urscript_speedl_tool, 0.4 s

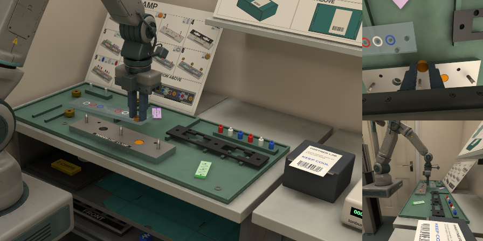R -86 552 1234, 1 100 0, 82 -1 -57, 21. Camera 620, 2 42 91, 100 -4 0

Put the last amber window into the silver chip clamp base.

speedl(in_tool([-0.112, -0.136, 0.009, 0.00, 0.00, 0.00]), a=5)
rq_move(219)
